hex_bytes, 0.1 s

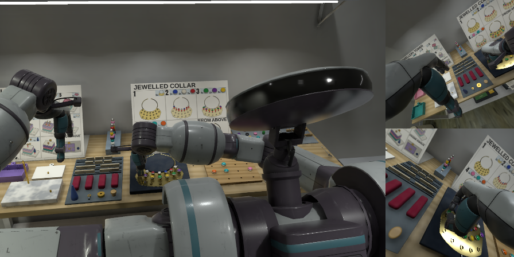R -183 756 1069, -1 100 7, -17 -7 98, 1, tips 24 42 133, 27 70 135, 9 55 79. L -381 544 902, 0 100 0, 18 0 -98, 119, tips 21 14 152, 30 -130 154, 6 -130 154. Base. Camera 795, 1 47 88, 100 -2 0

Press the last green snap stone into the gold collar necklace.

808801806800800800FFF80080080080080080080080080C800800800800800800000800800800800800800800800800800800800
